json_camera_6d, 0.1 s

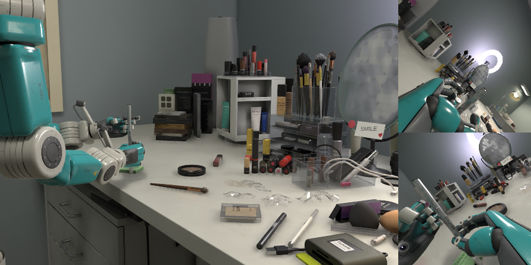R -162 32 1004, -25 -16 96, 97 -4 25, 5, tips 10 23 82, 16 37 83, 4 38 83, -6 26 39, -14 26 35. L -161 -34 995, 73 -17 -67, -66 12 -74, 24, tips 10 -7 72, 10 -54 73, 4 -29 48, -7 -26 43, -15 -26 39. Camera 1008, 0 -99 -16
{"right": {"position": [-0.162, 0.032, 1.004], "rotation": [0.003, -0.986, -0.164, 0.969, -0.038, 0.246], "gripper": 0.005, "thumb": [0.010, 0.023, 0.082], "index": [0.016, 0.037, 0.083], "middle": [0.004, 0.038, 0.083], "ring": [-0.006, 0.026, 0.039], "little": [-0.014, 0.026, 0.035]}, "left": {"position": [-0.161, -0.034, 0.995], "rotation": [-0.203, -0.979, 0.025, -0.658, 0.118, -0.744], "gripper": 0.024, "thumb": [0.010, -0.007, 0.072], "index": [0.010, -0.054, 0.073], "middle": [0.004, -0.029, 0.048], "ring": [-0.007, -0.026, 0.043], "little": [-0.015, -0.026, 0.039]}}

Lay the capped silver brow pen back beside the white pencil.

{"right": {"position": [-0.162, 0.032, 1.004], "rotation": [0.003, -0.986, -0.164, 0.969, -0.038, 0.246], "gripper": 0.000, "thumb": [0.010, 0.033, 0.079], "index": [0.015, 0.032, 0.081], "middle": [0.003, 0.033, 0.081], "ring": [-0.006, 0.027, 0.039], "little": [-0.014, 0.027, 0.035]}, "left": {"position": [-0.161, -0.033, 0.995], "rotation": [-0.203, -0.979, 0.025, -0.658, 0.118, -0.744], "gripper": 0.025, "thumb": [0.010, -0.007, 0.072], "index": [0.010, -0.054, 0.073], "middle": [0.004, -0.029, 0.048], "ring": [-0.007, -0.026, 0.043], "little": [-0.014, -0.026, 0.039]}}
